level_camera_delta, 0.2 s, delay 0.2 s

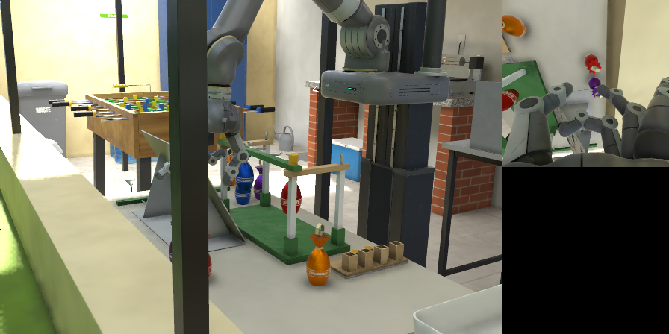R -82 306 1189, -6 100 -2, -93 -6 -35, 44, tips 0 -35 176, 30 126 156, 0 32 178, -30 -25 119. Base. Camera 551, 0 23 97, 100 -1 0

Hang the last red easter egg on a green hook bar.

R469554479499523502500t500500500i500502498m500500500r500500500 B500500500
